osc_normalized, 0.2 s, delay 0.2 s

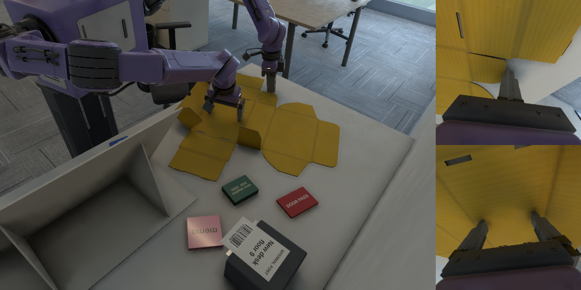R 475 100 18, -4 29 -96, -99 -13 0, 93. L 557 319 19, 17 3 -98, -13 99 0, 0. Base. Camera 774 -587 596, -30 65 -70, 88 46 5

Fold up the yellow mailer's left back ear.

[0.000, 0.000, 0.000, 0.000, 0.000, 0.000, -1.00, 0.008, -0.053, 0.105, 0.000, 0.000, 0.000, 1.00, 0.000, 0.000, 0.000]
